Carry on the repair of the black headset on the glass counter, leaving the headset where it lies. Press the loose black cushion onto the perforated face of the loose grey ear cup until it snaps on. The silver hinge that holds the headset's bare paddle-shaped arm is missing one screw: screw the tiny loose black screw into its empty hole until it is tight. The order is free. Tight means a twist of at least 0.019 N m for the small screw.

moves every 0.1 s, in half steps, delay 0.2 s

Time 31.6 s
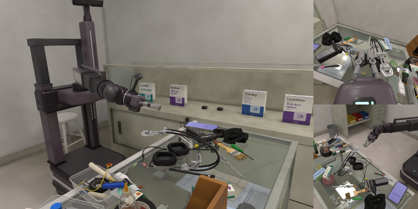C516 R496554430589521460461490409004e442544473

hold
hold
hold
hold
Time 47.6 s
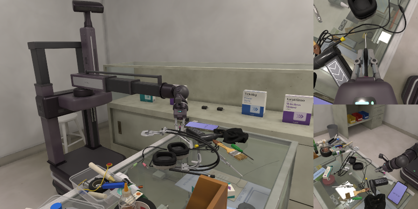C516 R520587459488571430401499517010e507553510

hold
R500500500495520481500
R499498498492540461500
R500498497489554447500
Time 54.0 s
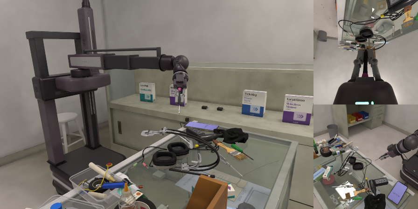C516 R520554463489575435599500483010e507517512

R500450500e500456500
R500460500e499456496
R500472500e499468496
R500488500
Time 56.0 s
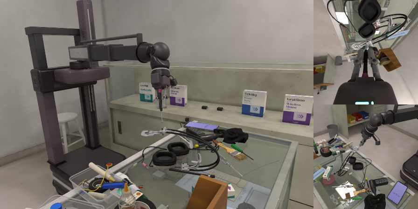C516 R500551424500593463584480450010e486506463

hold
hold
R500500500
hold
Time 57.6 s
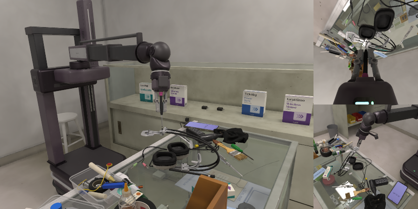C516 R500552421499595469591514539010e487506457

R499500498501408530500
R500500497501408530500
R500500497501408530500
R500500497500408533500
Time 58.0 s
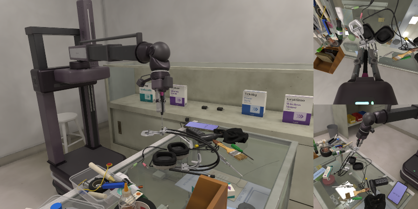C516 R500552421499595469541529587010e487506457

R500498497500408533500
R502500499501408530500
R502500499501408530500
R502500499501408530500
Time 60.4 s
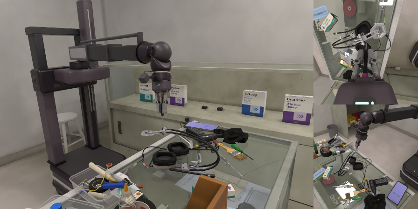C516 R500553419499596474428517567010e488506453

R497502500500596474500
R499502498501596476500
R499502498501596476500
R500502500501596476500
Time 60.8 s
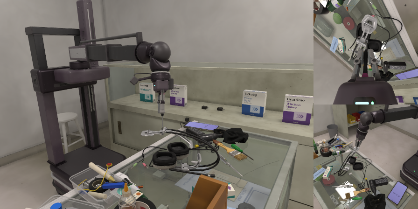C516 R500553419499597475493525597010e487506453

R500502500501596476500
R500502500501596476500
R500502500501596476500
R500502500500596477500
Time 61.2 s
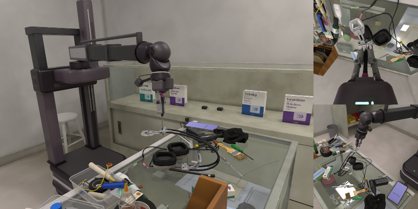C516 R500553420499597476562519576010e487506452

R502502499500596477500
R503502500500596477500
R503502500500596477500
R503500500500596477500
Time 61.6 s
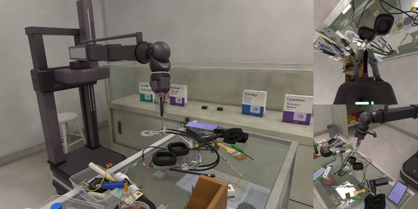C516 R500553420499597476598505517010e487506453

R502500499500594477500
R503500498500594477500
R503500498500596477500
R503500498500596477500
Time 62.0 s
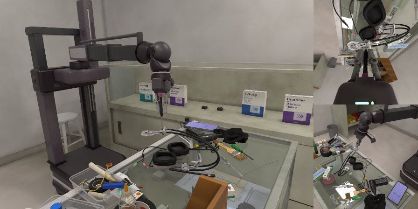C516 R501553420499597476586488450010e488506452

R503500498499596476500
R503500498499596476500
R503500498497596477500
R503500498497596477500
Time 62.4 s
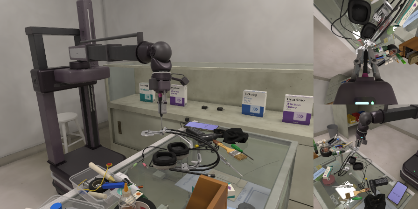C516 R501553420499597476529477407010e488506452

R503500498499596476500
R500500497499594476500
R500500497499592476500
R500500497498564484500
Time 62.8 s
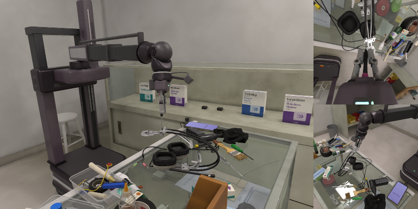C516 R501553419499597475458477412010e489506452

R502500499501526494500
hold
R500500500500500500500
hold
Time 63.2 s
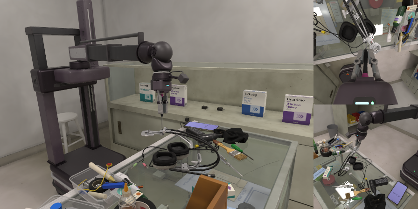C516 R501553419499597475433481428010e489506452

hold
R500496503493496501500
R500492510484492502500
R499492511486466511500
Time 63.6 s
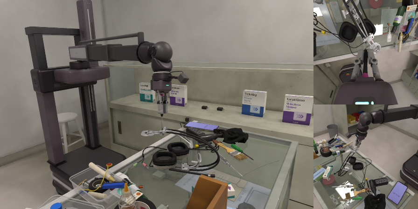C516 R501553419499596473434479428010e489506453

R499494506494432522500
R501500502499414528500
R501500502503412530500
R500500503503412530500
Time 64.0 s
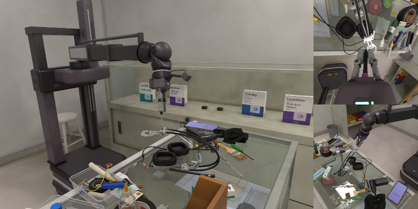C516 R501552421499594467473468409010e488506458

R498500501503412530500
R498502501501412530500
R498500501502412529500
R498500501502412529500
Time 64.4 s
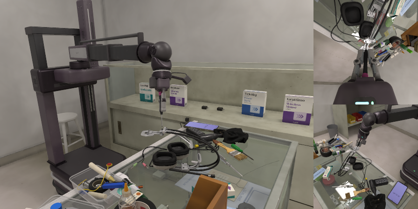C516 R501552421499595468541471413010e488506458

R497500500503422526500
R498500501500454516500
hold
R500500500
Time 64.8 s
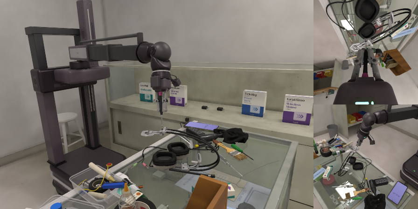C516 R501552421499595468583483447010e488506458

hold
hold
hold
hold
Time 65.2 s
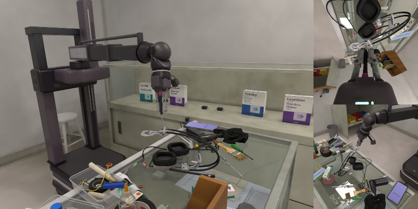C516 R501552421499595468583483447010e488506458

hold
hold
R499502498503462513500
R498502497506424523500
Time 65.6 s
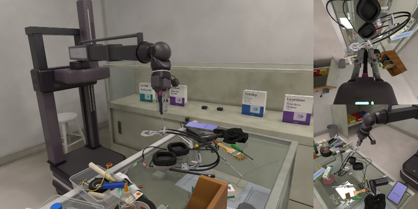C516 R501552421499595468583483447010e488506458

R498502497504410528500
R498500497502410529500
R497500500502408529500
R497500500502408529500
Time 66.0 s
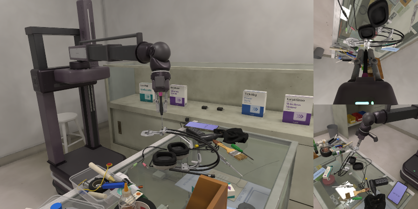C516 R500552421499595470600502505010e487506457

R498498497501408530500
R498498497501408530500
R499500498499408528500
R499500498499408528500
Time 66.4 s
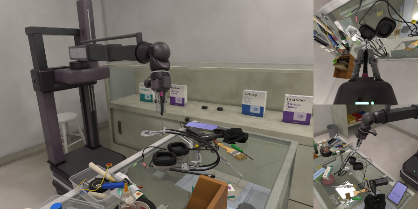C516 R500552420499595470571522567010e487506456

R500498497501408530500
R502498496501408530500
R502500499501408530500
R502500499501408530500
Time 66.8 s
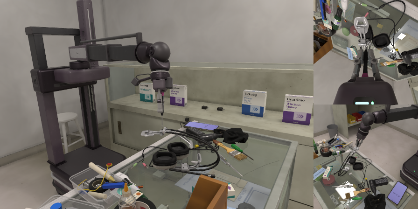C516 R500552420499595470506530595010e487506456

R502500499501408530500
R502498499502408529500
R502498499502408529500
R503500498501408530500
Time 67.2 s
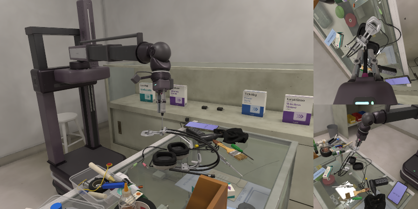C516 R500552420499595469439523575010e488506456

R504500499501408530500
R503500500502406529500
R501500502502406529500
R501500502502408529500
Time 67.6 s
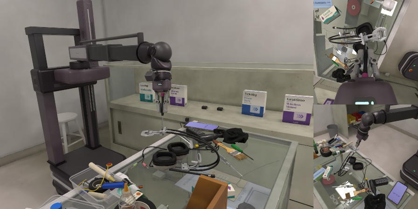C516 R501552419499595469402504517010e488506455

R503500500503414526500
R503502498505448516500
R499504496508484507500
R499504496508498501500
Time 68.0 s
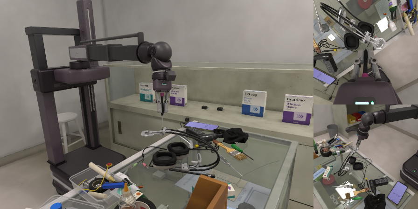C516 R501552419499596471409487461010e489506455

R499502496506508498500
R500500497501540489500
R500502497500574480500
R499502498499592476500
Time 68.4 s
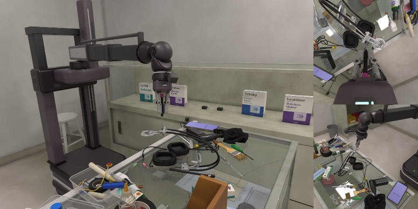C516 R501553419499597475404491472010e489506452

R499502498499596476500
R499502498499596476500
R498502497500596474500
R498502497500596474500
